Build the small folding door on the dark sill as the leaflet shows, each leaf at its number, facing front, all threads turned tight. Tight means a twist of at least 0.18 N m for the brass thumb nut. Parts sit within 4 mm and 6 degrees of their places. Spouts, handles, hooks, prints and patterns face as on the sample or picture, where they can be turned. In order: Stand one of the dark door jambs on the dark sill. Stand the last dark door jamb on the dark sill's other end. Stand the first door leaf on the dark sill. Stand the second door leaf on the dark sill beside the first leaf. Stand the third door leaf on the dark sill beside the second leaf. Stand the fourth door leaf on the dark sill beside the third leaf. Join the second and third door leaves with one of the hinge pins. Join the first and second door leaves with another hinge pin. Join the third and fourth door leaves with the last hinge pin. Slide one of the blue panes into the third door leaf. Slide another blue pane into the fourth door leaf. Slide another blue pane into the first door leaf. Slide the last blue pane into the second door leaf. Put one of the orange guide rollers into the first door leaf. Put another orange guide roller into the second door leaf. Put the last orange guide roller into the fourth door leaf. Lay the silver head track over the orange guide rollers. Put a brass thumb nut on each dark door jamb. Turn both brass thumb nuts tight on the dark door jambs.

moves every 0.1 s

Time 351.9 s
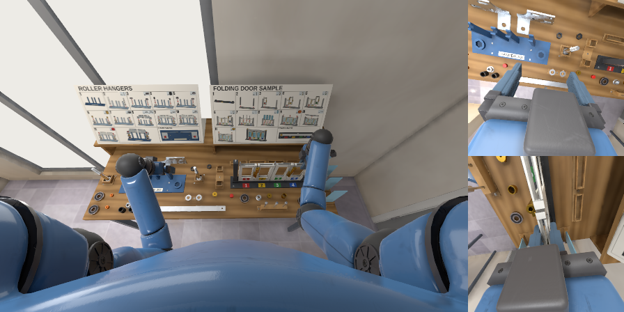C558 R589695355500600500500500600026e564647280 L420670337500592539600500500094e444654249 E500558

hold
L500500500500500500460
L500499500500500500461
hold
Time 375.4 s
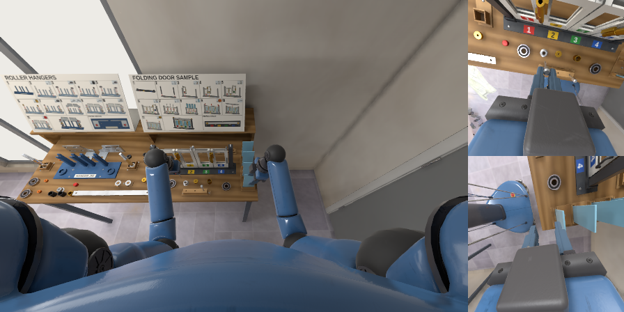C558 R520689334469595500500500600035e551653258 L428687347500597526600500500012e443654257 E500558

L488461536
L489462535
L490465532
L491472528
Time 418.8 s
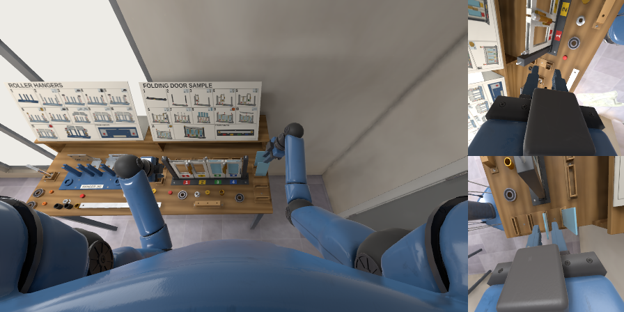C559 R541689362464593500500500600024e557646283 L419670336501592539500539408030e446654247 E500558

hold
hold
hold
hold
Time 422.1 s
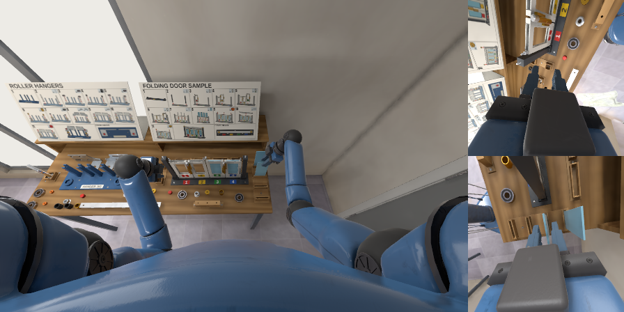C558 R539698362459591500500500600024e556646283 L419670336501592539500539408030e445654248 E500558

hold
hold
hold
R500499500
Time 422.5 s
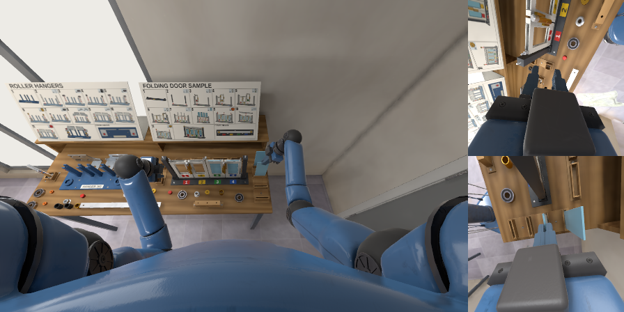C558 R539698362459591500500500600003e556646283 L419670336501592539500539408030e445654248 E500558

R500494501
R500488501
R500480500
R500476498
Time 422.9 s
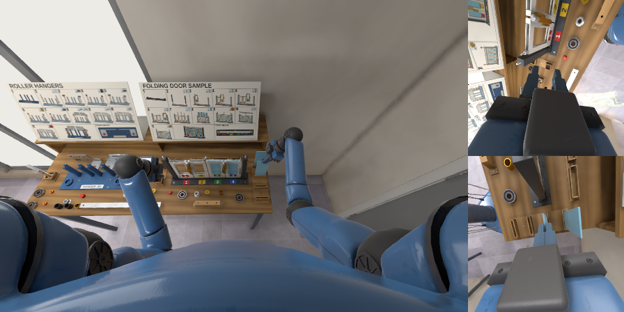C558 R539693362460591500500500600003e556646283 L419670336501592539500539408030e445654248 E500558

R500481492500499500500
R500489484
R497494478
R494496476
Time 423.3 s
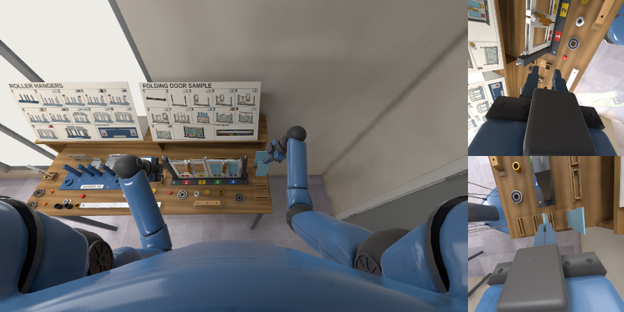C558 R539687356460592500500500600003e556648278 L419670336501592539500539408030e445654248 E500558

R485493481
R476489489
R466485495
R457481497
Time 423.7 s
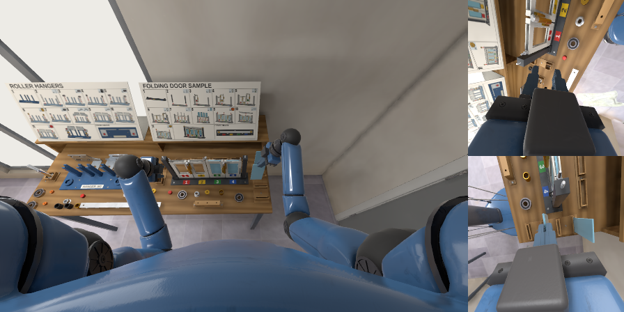C558 R529683351460592500499500600003e553650274 L419670336501592539500539408030e444654248 E500558

R453479498
R452478498
R452477498
R453478497
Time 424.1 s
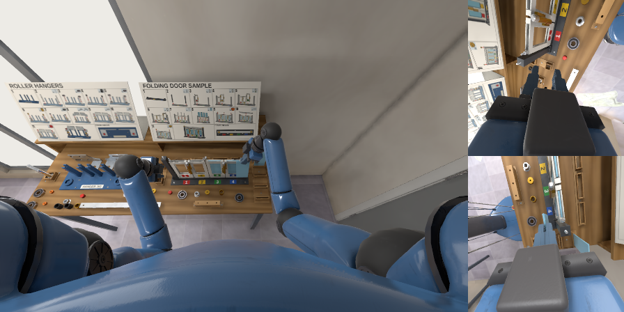C558 R511675350460592500499500600003e547648277 L419670336501592539500539408030e445654248 E500558

R453478497
R452478498
R452478498
R452478497
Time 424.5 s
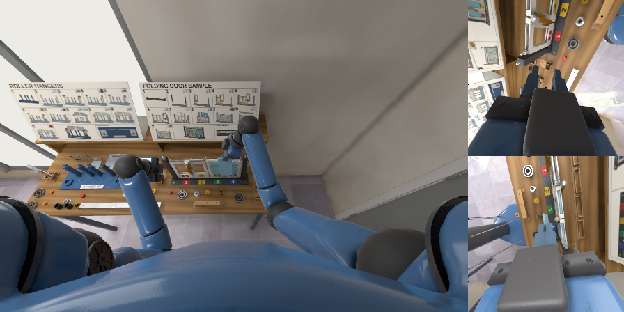C558 R487664349460592500499500600003e538645283 L419670336501592539500539408030e445654248 E500558

R452478497
R452477497
R453478497
R453478498
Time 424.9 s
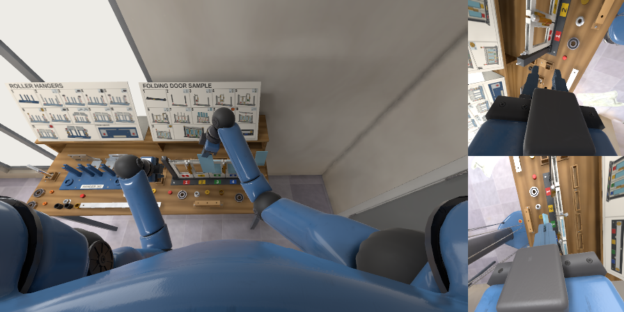C558 R466654348460592499499500600003e526638289 L419670336501592539500539408030e445654248 E500558

R453478498
R452477498
R452478497
R454478497
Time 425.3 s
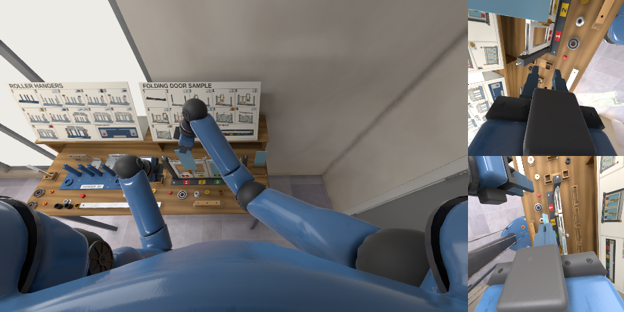C558 R444645347460592499499501600003e513629294 L419670336501592539500539408030e445654248 E500558

R460481499
R468484501501500501500
R478489508
R487493517
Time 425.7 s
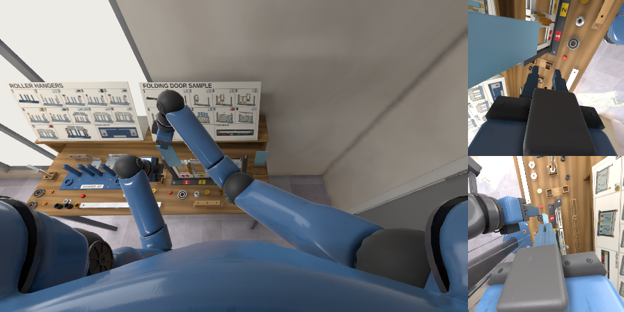C558 R430638349460591500499500600003e504619297 L419670336501592539500539408030e445654248 E500558

R495498524
R499501526
R501504521
R501506513
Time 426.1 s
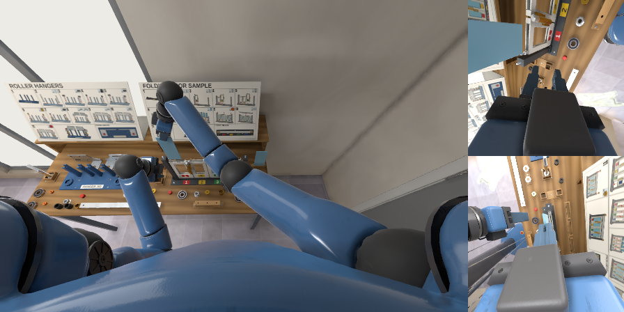C558 R428639358459591500499500600003e502612302 L419670336501592539500539408030e445654248 E500558

hold
R500500500
hold
hold
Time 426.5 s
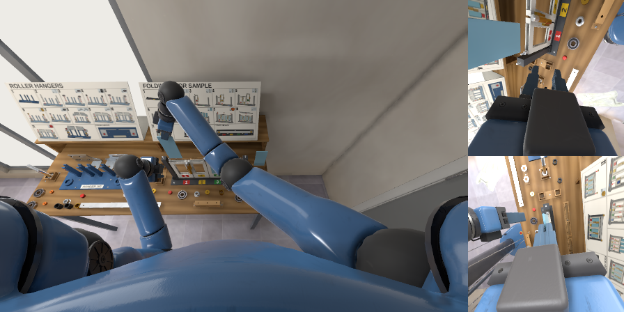C558 R428640360459591500499500600003e502612303 L419670336501592539500539408030e445654248 E500558

hold
hold
hold
hold
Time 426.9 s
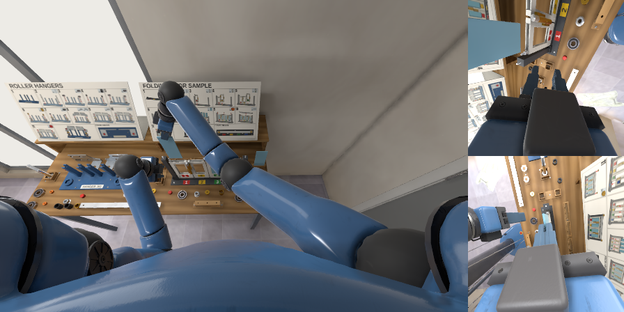C558 R428640360459591500499500600003e502612303 L419670336501592539500539408030e445654248 E500558

R500500500
R500502500
R500503501500501499500
R500504501
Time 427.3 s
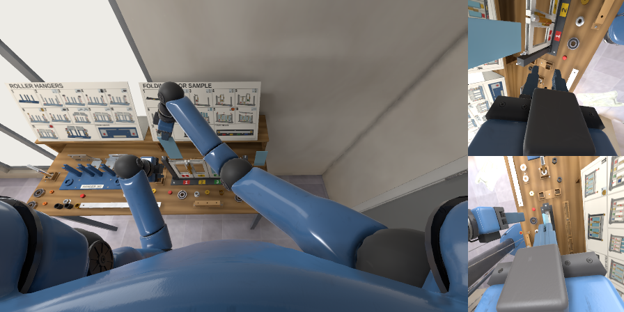C558 R428641360460592500500500600003e502611303 L419670336501592539500539408030e445654248 E500558

R500504500
R500505500
R500505500
R500505499
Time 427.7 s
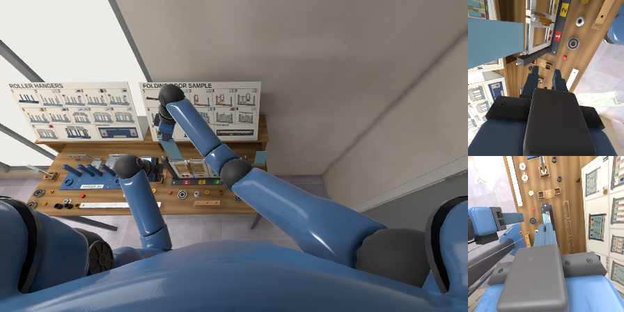C558 R428643360460592500500500600003e502612303 L419670336501592539500539408030e445654248 E500558

R501505499
R501505500
R500504500
R500504500
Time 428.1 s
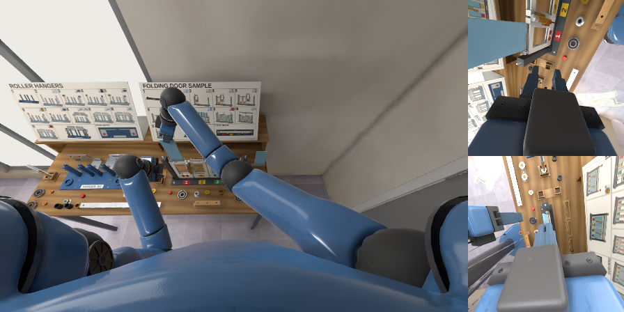C558 R428645360460592500500500600003e503613302 L419670336501592539500539408030e445654248 E500558

R500505500
R500505500
R500505500
R500505500
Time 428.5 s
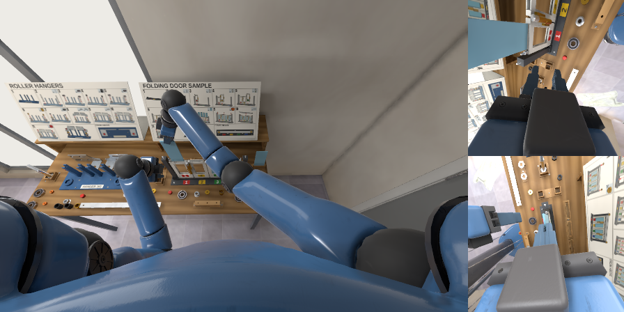C558 R428648360460592500500500600003e503613302 L419670336501592539500539408030e445654248 E500558

R501505499
R501504499
R500503500
hold
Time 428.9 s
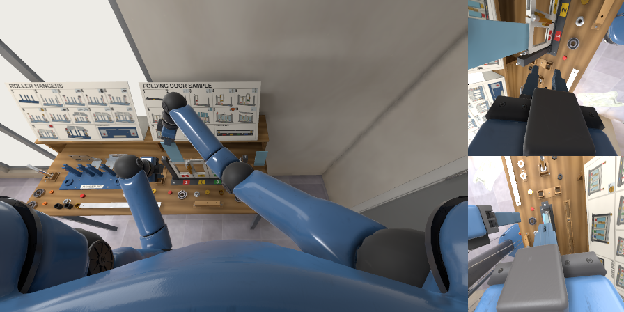C558 R428650360460592500500500600003e503614302 L419670336501592539500539408030e445654248 E500558

R500500500
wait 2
R501504500
R501510500
R501518499
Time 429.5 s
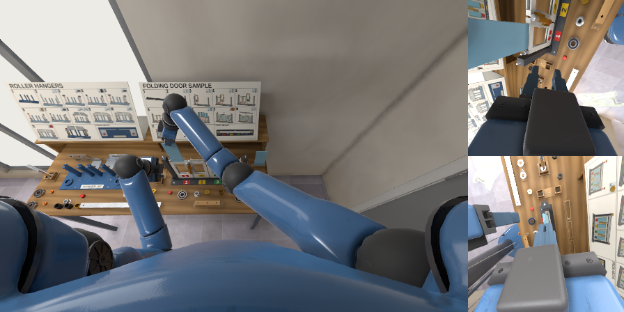C558 R428652360460592500500500600003e503615302 L419670336501592539500539408030e445654248 E500558

R500524499
R500527500
R501527500
R501527500
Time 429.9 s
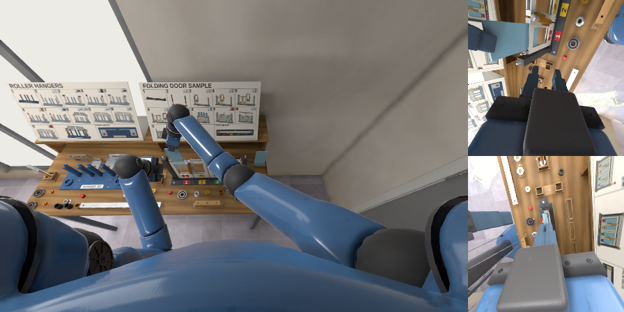C558 R428663360460592500500500600003e504617300 L419670336501592539500539408030e445654248 E500558

R501526500
R500526499
R500526499
R500526500
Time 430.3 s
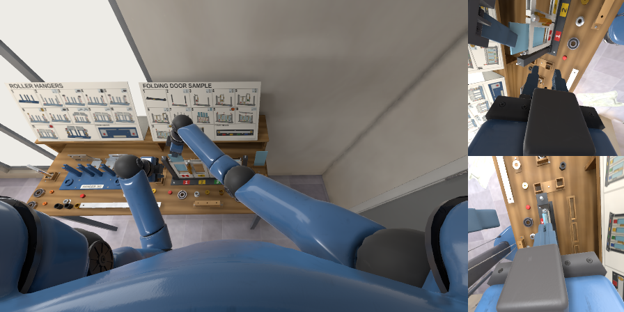C558 R428676360460592500500500600003e505617300 L419670336501592539500539408030e445654248 E500558

R500525500
R500521500
R500515500
R500509500
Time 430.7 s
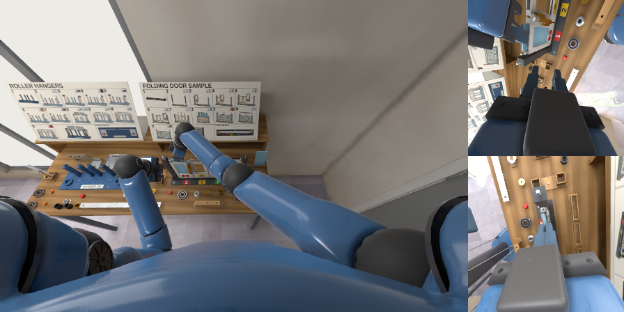C558 R428685360460592500500500600003e503615301 L419670336501592539500539408030e445654248 E500558

R501506500
hold
hold
R500500499
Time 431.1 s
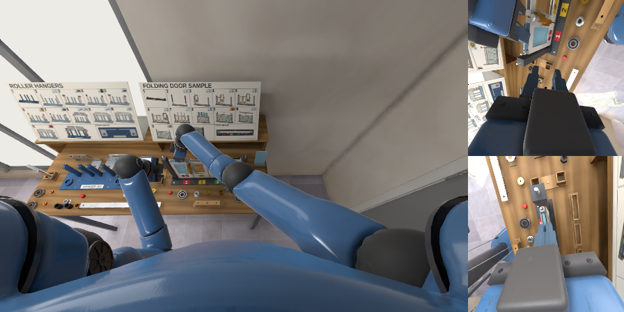C558 R428687360460592500500500600003e503614302 L419670336501592539500539408030e445654248 E500558

hold
hold
R500499500
R500499500500500500521
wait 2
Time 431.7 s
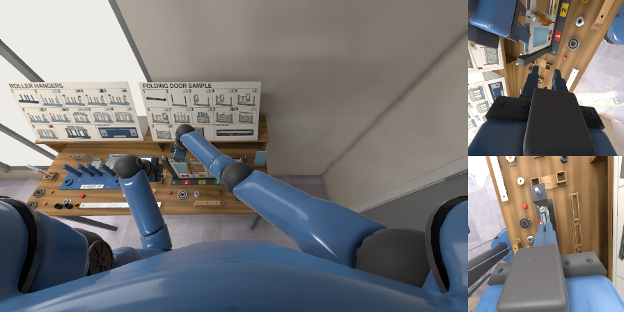C558 R428687360460592500500500600003e503614302 L419670336501592539500539408030e445654248 E500558

hold
hold
hold
R500497500
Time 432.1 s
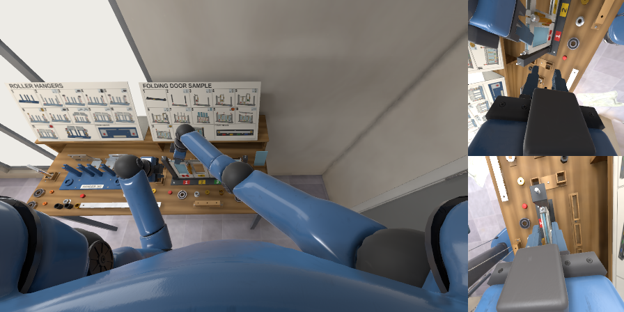C558 R428687360460592500500500600024e503614302 L419670336501592539500539408030e445654248 E500558

R500492500
R501486500
R503481500
R509481501
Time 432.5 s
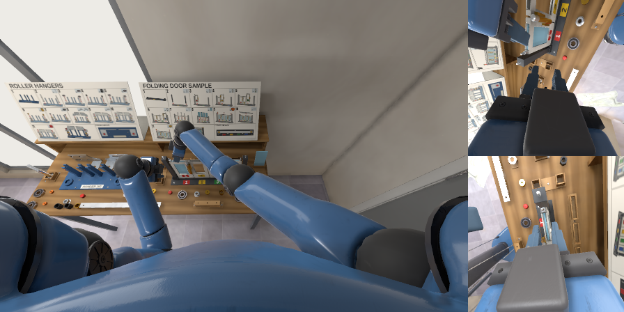C558 R429681360460592500500500600024e505617301 L419670336501592539500539408030e445654248 E500558

R517487502
R527492504
R538495507
R546497509500500499500
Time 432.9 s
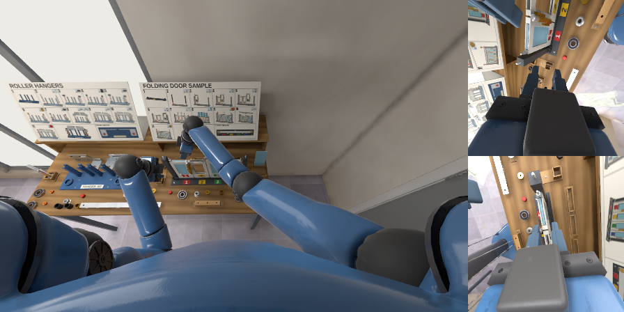C558 R440677362460592501500500600024e513625299 L419670336501592539500539408030e445654248 E500558

R549498509
R551499509
R551500509499500499500
R550502509
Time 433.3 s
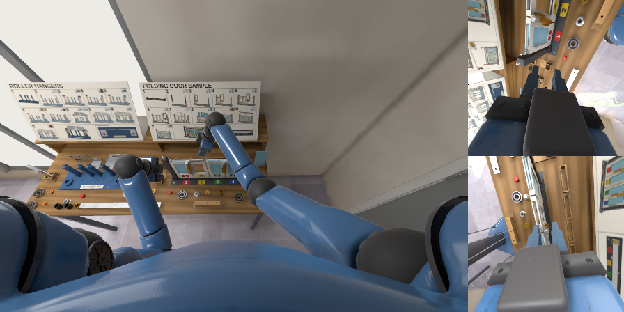C558 R462676366461592500500500600024e524632297 L419670336501592539500539408030e445654248 E500558

R550504509
R551505509500500499500
R551504509
R550504509500500499500
